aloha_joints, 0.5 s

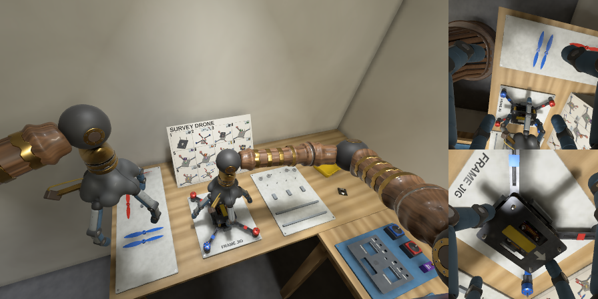R joints 33 68 -100 111 65 -89 80, 565 -28 73, 1 0 -100, 100 0 1, 116, tips 0 -67 179, 122 0 174, 0 68 179, -122 0 174. L joints 70 93 -83 134 97 -93 -58, 495 293 320, 0 0 -100, 54 84 0, 150, tips 0 85 179, 85 0 179, 0 -85 179, -85 0 179. Torso joints 431. Base. Camera 116 170 852, 68 -28 -68, -33 -94 6
[1.214, 1.627, -1.452, 2.333, 1.690, -1.620, -1.018, 0.77, 0.000, 0.085, 0.179, 0.085, 0.000, 0.179, 0.000, -0.085, 0.179, -0.085, 0.000, 0.179, 0.575, 1.190, -1.738, 1.941, 1.139, -1.554, 1.402, 0.59, 0.000, -0.067, 0.179, 0.122, 0.000, 0.174, 0.000, 0.068, 0.179, -0.122, 0.000, 0.174, 0.431, 0.000, 0.000, 0.000]

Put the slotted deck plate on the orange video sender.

[1.214, 1.627, -1.452, 2.333, 1.690, -1.620, -1.018, 0.77, 0.000, 0.085, 0.179, 0.085, 0.000, 0.179, 0.000, -0.085, 0.179, -0.085, 0.000, 0.179, 0.574, 1.190, -1.738, 1.939, 1.140, -1.554, 1.400, 0.63, 0.000, -0.073, 0.179, 0.124, 0.000, 0.173, 0.000, 0.073, 0.179, -0.124, 0.000, 0.173, 0.431, 0.000, 0.000, 0.000]
